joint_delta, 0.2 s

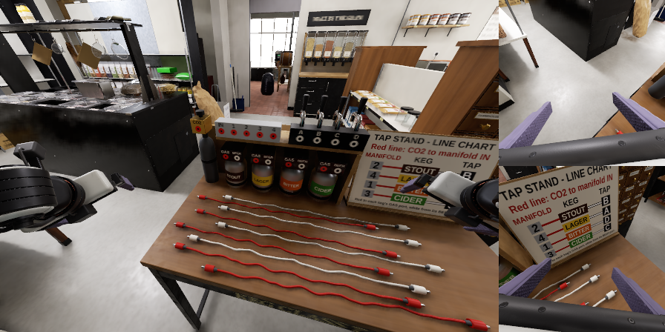R joints 71 90 -68 132 -133 84 -84, 450 -482 203, 56 -44 -70, -74 -65 -17, 128. L joints 103 78 -101 136 -133 89 -75, 467 392 202, 61 38 -70, 65 -74 17, 128. Torso joints 347. Base. Head 0 35. Camera 158 0 533, 82 0 -57, 0 -100 0

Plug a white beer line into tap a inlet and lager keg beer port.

R500498500500500503501500 L500502501503500500500500 B512499460
